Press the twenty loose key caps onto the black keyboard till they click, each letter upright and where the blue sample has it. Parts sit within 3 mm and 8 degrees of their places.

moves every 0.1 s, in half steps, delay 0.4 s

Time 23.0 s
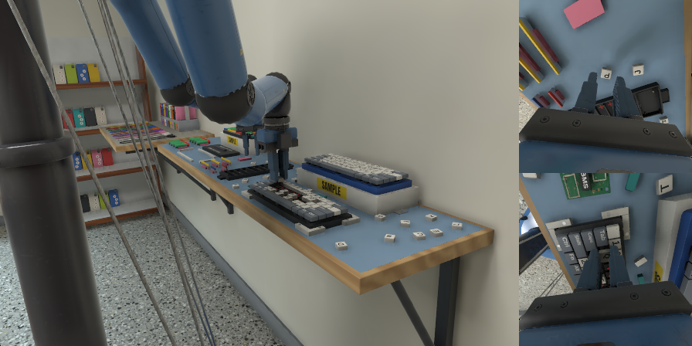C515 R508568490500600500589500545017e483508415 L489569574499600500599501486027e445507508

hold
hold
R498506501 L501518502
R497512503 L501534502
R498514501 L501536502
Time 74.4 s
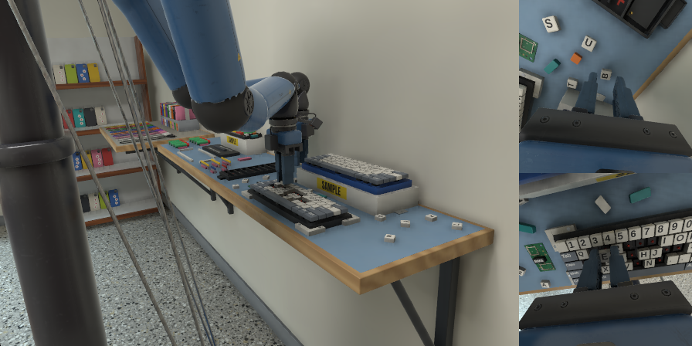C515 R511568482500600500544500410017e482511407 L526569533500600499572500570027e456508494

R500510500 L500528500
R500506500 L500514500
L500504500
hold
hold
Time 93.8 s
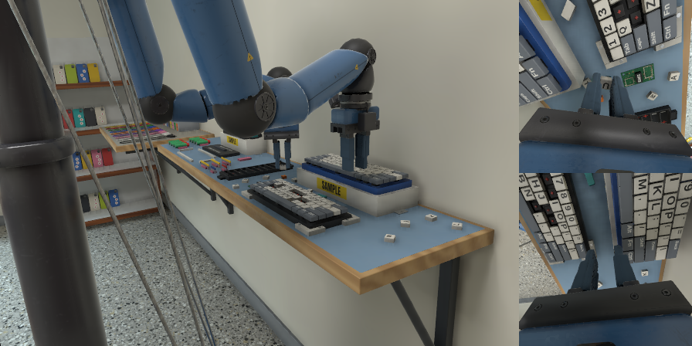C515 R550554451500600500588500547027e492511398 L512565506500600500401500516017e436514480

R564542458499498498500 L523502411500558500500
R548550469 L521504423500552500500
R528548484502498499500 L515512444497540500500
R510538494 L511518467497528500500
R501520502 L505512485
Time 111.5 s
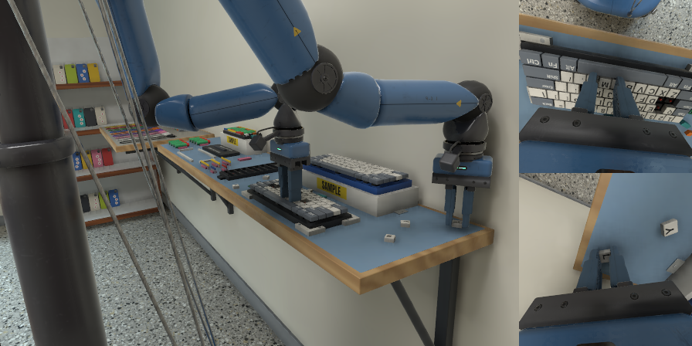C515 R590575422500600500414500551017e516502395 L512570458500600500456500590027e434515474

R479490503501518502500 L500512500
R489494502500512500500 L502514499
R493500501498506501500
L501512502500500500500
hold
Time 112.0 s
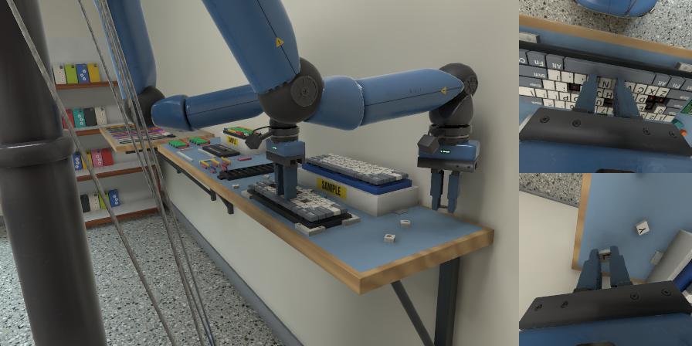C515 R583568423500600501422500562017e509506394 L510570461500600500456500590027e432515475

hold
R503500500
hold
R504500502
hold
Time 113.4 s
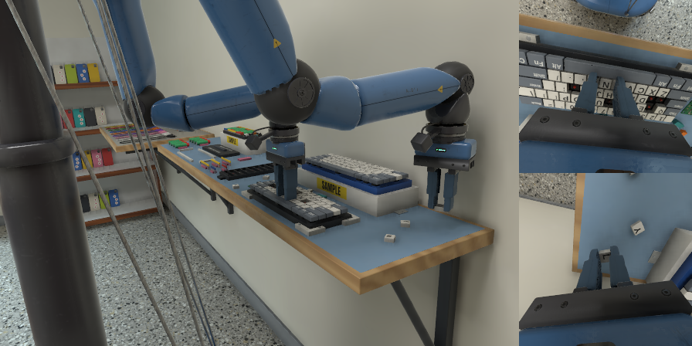C515 R582567423500600500424500565017e508507394 L510571461500600500456500590028e432515475

R416500520500566500500 L491492582500550500500
R417500527501568502500 L491500587500552500500
R420500533501570502500 L491502587502552499500
R421502537500570503500 L494500587502552499500
R421502540500570500500 L497500588503552500500
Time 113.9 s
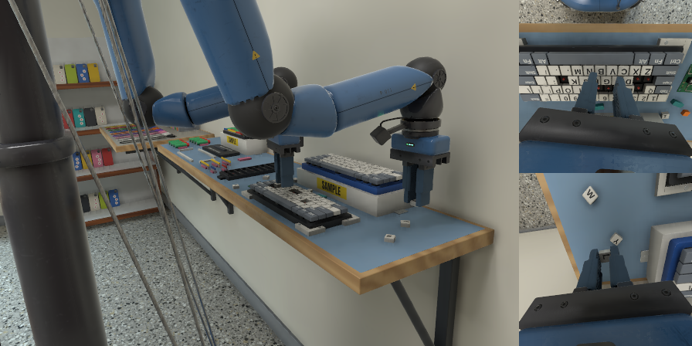C515 R568565425501600500457500590017e496512391 L510565471500600500477500597027e430515476

R425500544500570500500 L501500587503552500500
R427500547501568502500 L507500587500552500500
R431500552501568502500 L517500586500552500500
R434502555501570502500 L526500581503552500500
R440504553501564502500 L538504565503548500500
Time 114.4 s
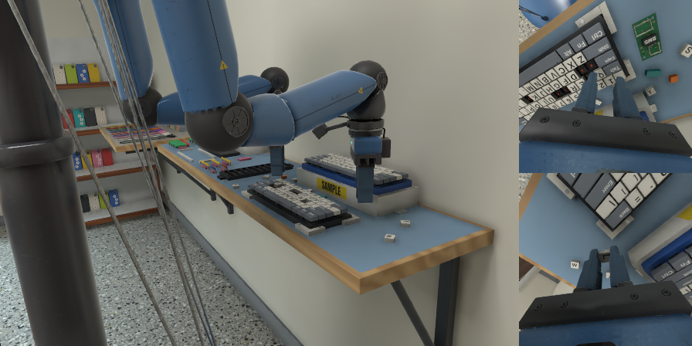C515 R546565434501600500522500598017e481515387 L508565495500600500526500596027e430515478

R448506547500556500500 L548510546500544500500
R465512533500544500500 L539518524500534500500
R480516520501532502500 L523520509502522499500
R489512509501516502500 L510514499502510499500
hold
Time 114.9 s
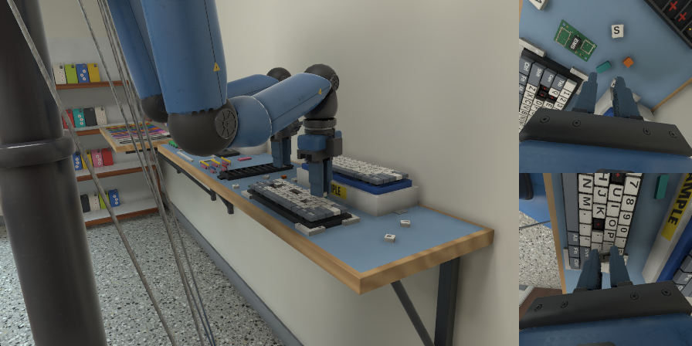C515 R527565448500600500576500565017e477515386 L513565517500600500568500573027e441513484

hold
hold
hold
hold
R499498498
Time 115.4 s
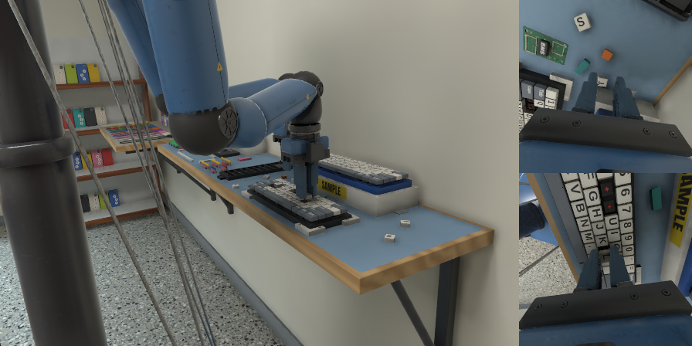C515 R521568453500600500589500545017e477515387 L519569521500600500581500559027e447512487

hold
hold
hold
R498508501500502500500 L505518488500502500500
R495514504 L510536478
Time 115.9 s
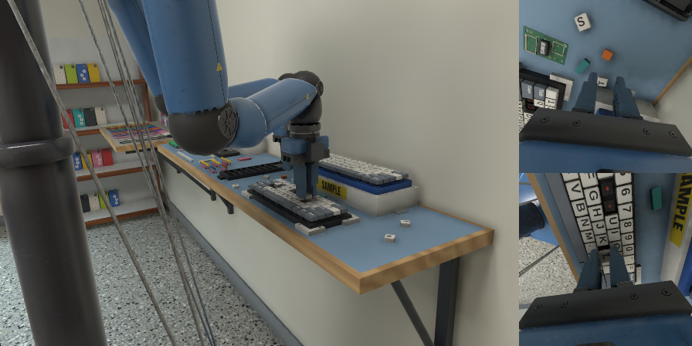C515 R521568453500600500589500545017e476515387 L519569521500600500581500559027e446512487

R497512503 L507536483
R499510498 L503528495
R499506498 L500516500
hold
hold
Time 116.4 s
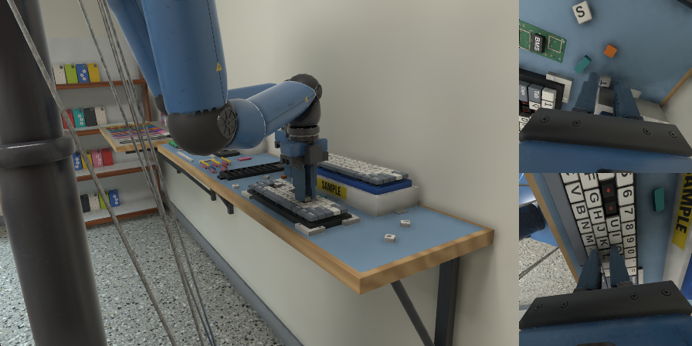C515 R520570454500600500590500544017e476515387 L520574518500600500581500559027e447512486

hold
hold
hold
R500500500500500500510 L500500500500500500487
hold
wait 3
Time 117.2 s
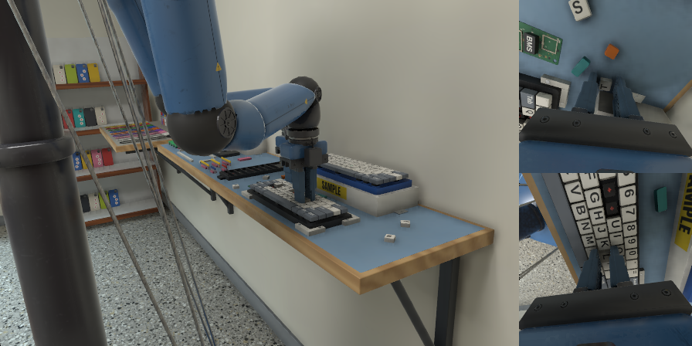C515 R520571453500600500590500544017e476515387 L520577518500600500581500559027e447512486

hold
hold
L499498498500500500496
hold
L500500500
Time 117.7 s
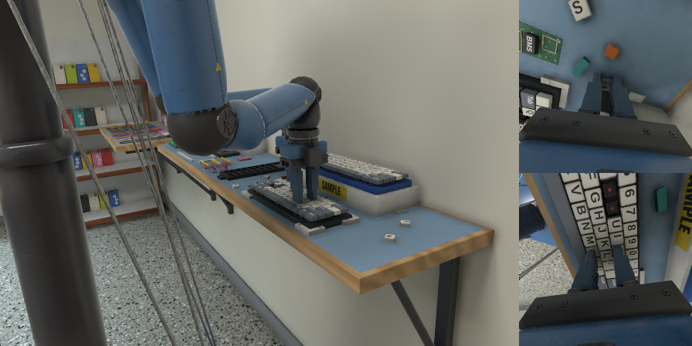C515 R520571453500600500590500544027e476515387 L520577518500600500581500559017e447512486

hold
R501498502 L500494500
R505494503 L497482497
R511492506 L493470495500498500500
R521494509502498499500 L488466492500494500500
R522498510 L485470489500488500500
R514504507500500500500 L488482489501482502500
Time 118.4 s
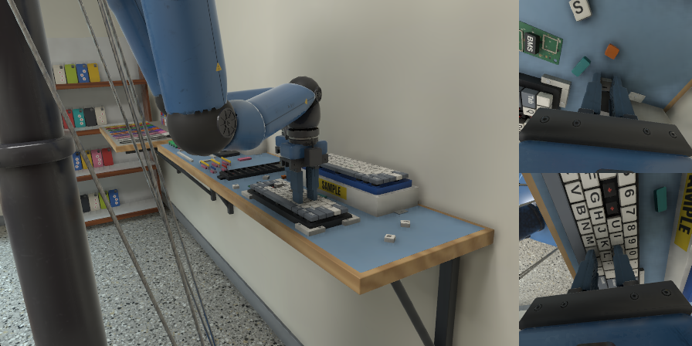C515 R520571453500600500590500544027e476515387 L520577517500600500581500559017e447512486

R504510502 L493490492500482500500
R500514500 L496494495498486501500
R500514500 L496496498498490501500
L499498498500494500500
hold
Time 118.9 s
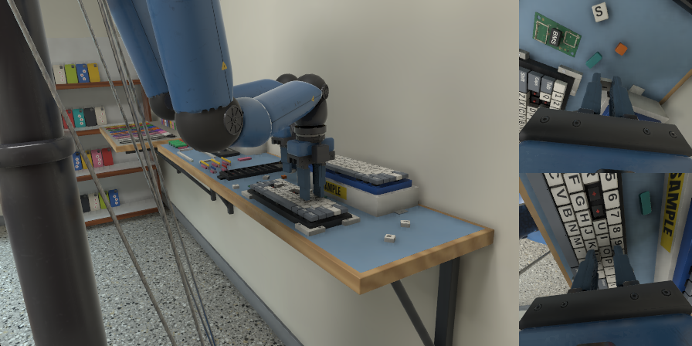C515 R525570456500600500589500545027e479515390 L518569515500600501576499566017e443513484

hold
hold
hold
hold
L503502503
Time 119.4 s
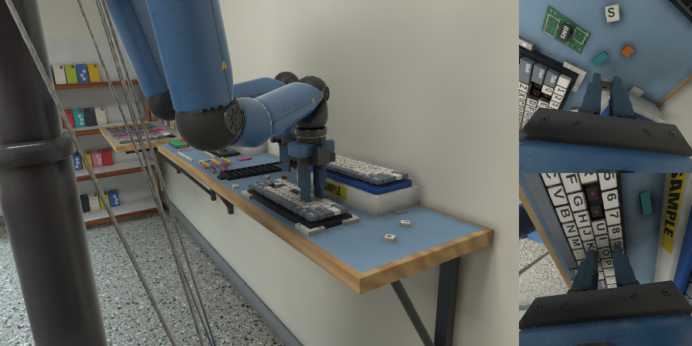C515 R525571456500600500589500545027e479514390 L517568514500600500570500572017e443513484

hold
hold
R499498498 L502492499500488500500
R500482497500498500500 L500486494500474500500
R515470484500488500500 L495486485500460500500
R529470464502478499500 L492486475500448500500
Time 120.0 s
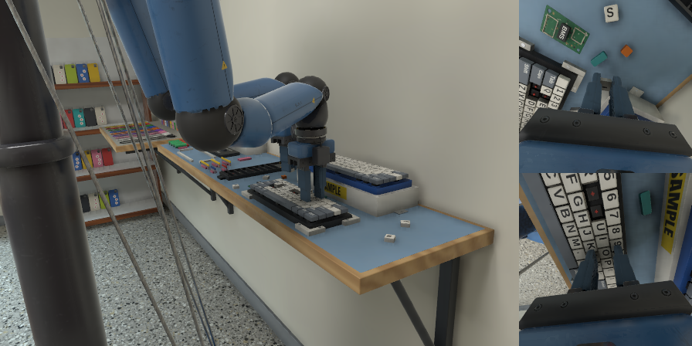C515 R525571456500600500589500545027e479514390 L517569514500600500570500572017e443513484

R542482448502472499500 L490490467500440500500
R551492440500468500500 L488494462500434500500
R558498439500466500500 L490496461498430501500
R562500441499466498500 L491500463498430501500
R566500445499466498500 L494500463500430500500
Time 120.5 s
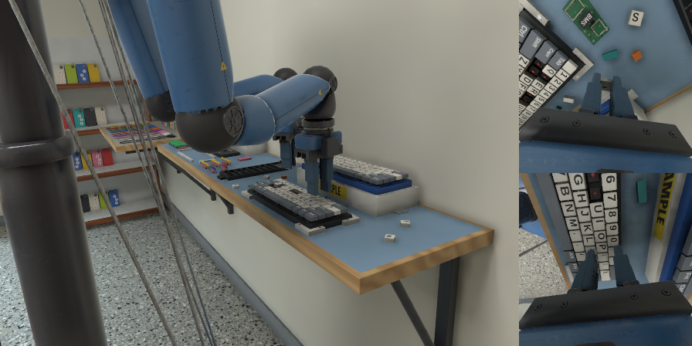C515 R529565450500600501584499555027e479515389 L516565511500600500541500591017e441513483

R569500451499466498500 L496500461500430500500
R572500458499466498500 L496500461499430498500
R575500467500466500500 L497500460499430498500
R572504480500468500500 L497500460500430500500
R566512493499472498500 L500500460500428500500
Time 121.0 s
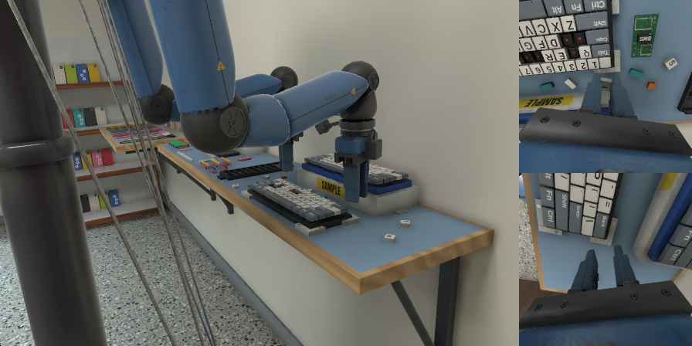C515 R546565434500600501562499579027e481515387 L513565500500600500476500597017e437514480

R547518502499478498500 L501500462500428500500
R524520503499486498500 L503500463497430500500
R510512502500492500500 L503500460497430500500
R501502502500498500500 L504500459500430500500
L506500461500430500500
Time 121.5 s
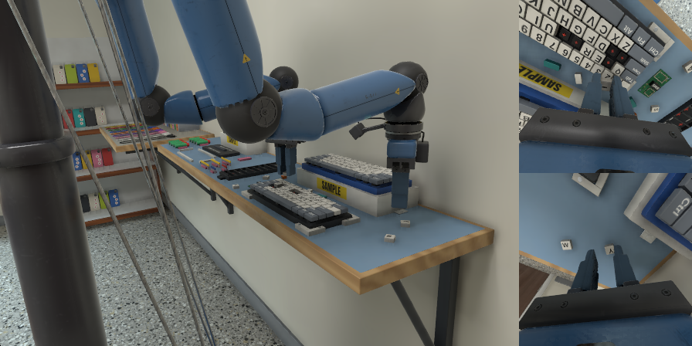C515 R565567428500600501536499593027e493512391 L513565489500600501420500560017e434515478

L507502462500430500500
L508506467500436500500
L508508472500444500500
L504510480499456498500
L502510490499468498500
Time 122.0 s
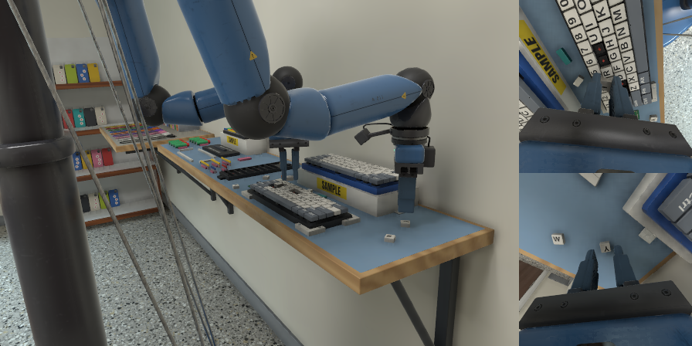C515 R567569429500600500532500595027e496511392 L514565478500600500400500498017e435515476

L499508496500484500500
hold
hold
L500500500500500500500
R500504500
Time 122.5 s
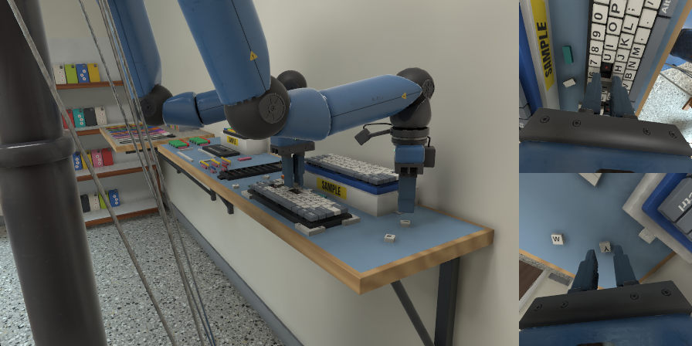C515 R567569429500600500532500595027e496511392 L516568473500600500410500456017e436515476

R500518500 L501506502500498500500
R500532500 L504512502
R500536500 L503512500
R500530500 L500510500
R500516500 L500506500
hold
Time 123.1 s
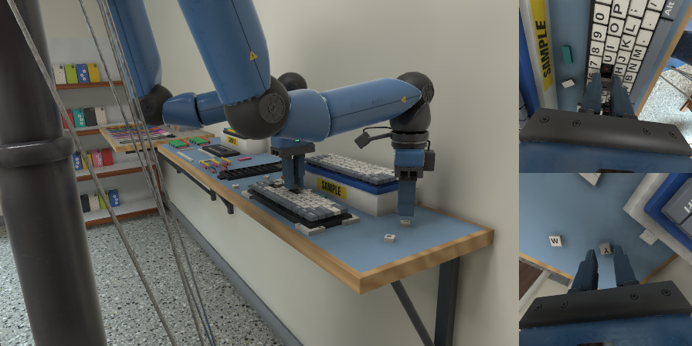C515 R567572429500600500532500595027e496511392 L516569473500600500411500455017e436515476

hold
hold
hold
hold
L499498498
hold
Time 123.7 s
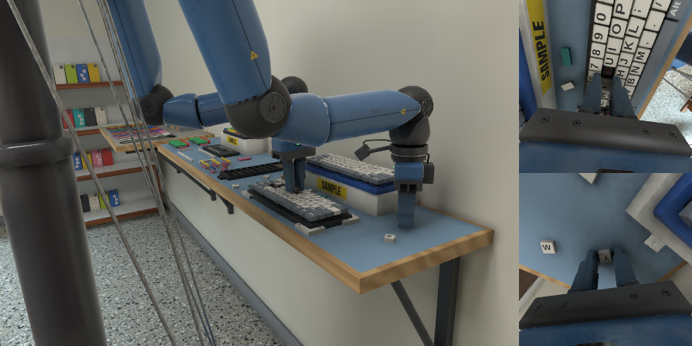C515 R568577429500600500532500595027e497511392 L516571473500600500411500455017e436514476

hold
hold
R500500500500500500487 L498500501500500500510
hold
L500500500
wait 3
R499500498500500500496
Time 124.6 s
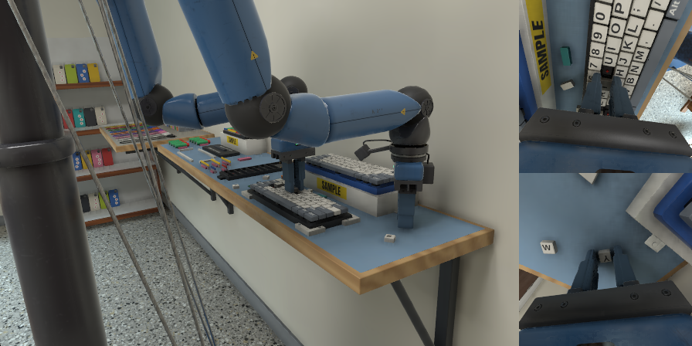C515 R568577429500600500532500595027e497511392 L516570473500600500411500455017e436515476

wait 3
R500494500 L501494502
R498488501 L507490505
R497484500 L516492510
R494482500 L522498516
R492480497 L515504511
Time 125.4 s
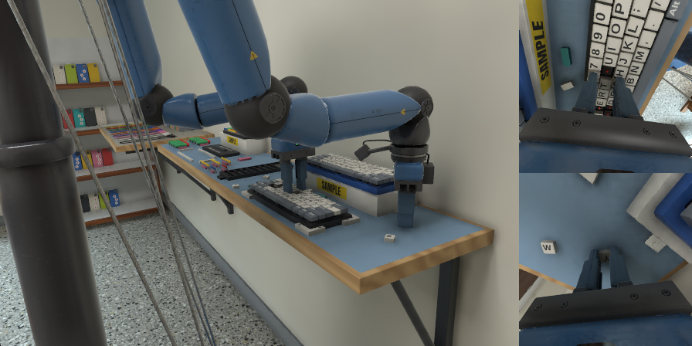C515 R567577429500600500532500595017e496511392 L516570473500600500411500455027e436515476

R490482498 L505510503
R490486498 L500512500
R492490499 L500512500
hold
R500500500 L497512500
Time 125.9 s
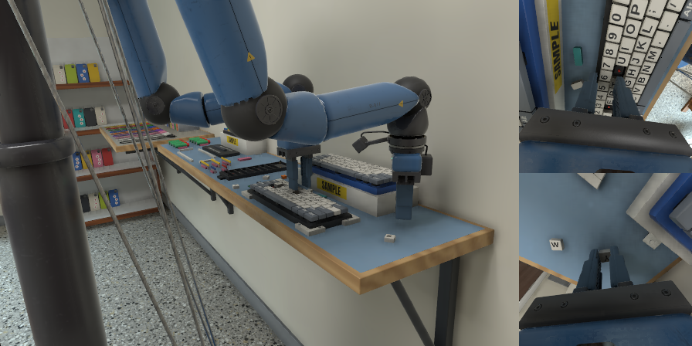C515 R566572428500600500532500595017e495512392 L520570475500600500411500455027e440514476

hold
hold
R493484501500496500500 L498492501
R479472503500490500500 L495474507500496500500
R457472508500484500500 L488468532500486500500
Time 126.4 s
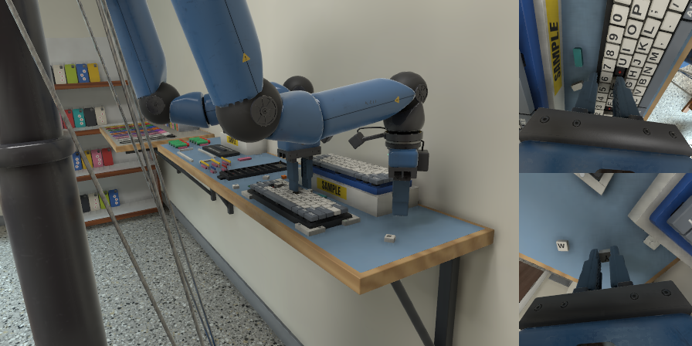C515 R564571428500600500532500595017e494512391 L520571475500600500411500455027e440514476

R437480515498478501500 L476474561500476500500
R424488532500472500500 L467486584499470498500
R419494547500468500500 L462496597500466500500
R422498557500468500500 L463498601500466500500
R429500565500468500500 L463500601501466502500
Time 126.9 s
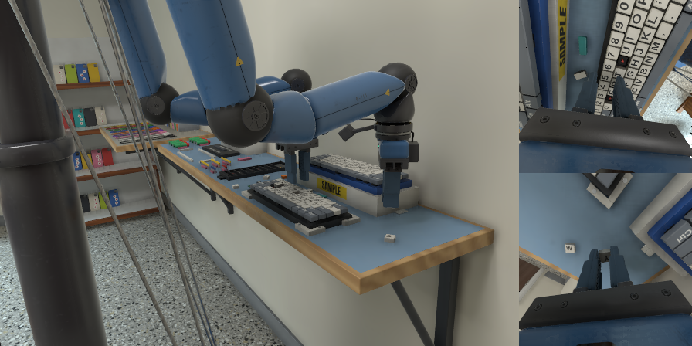C515 R558566429500600500523500597017e490513390 L518566480499600500414499449027e439514476

R434502571501468502500 L463500601503464500500
R438502572501468502500 L465502600503464500500
R442500577501466502500 L467504593501468502500
R445500580501468502500 L470508582500472500500
R451502575500470500500 L479518558502478499500
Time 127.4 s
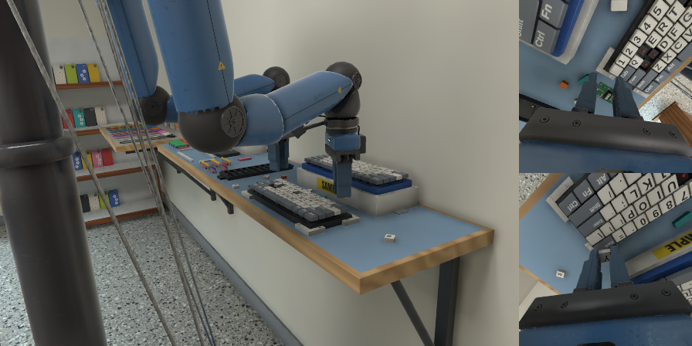C515 R537565444501600500493501600017e480515388 L508565507500600499435499424027e434515480

R459504565500474500500 L488524532501486502500
R471510546501480502500 L495514512501492502500
R484516527501486502500 L500504503
R492512509
R497504503
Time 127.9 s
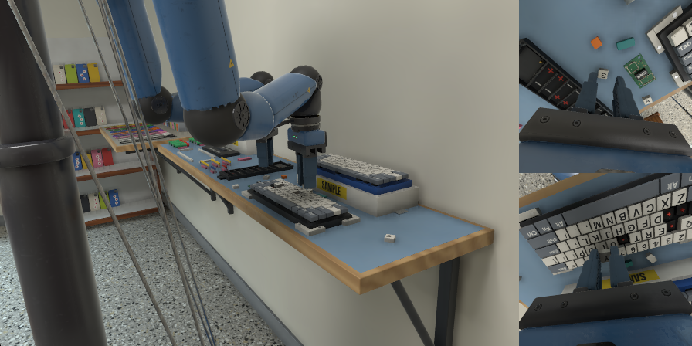C515 R522565464501600499463501593017e481514395 L500568528500600499457499410027e434515483

hold
hold
R499506498 L500518497
R499512496 L502536496500502500500
R499512496500498500500 L500538497
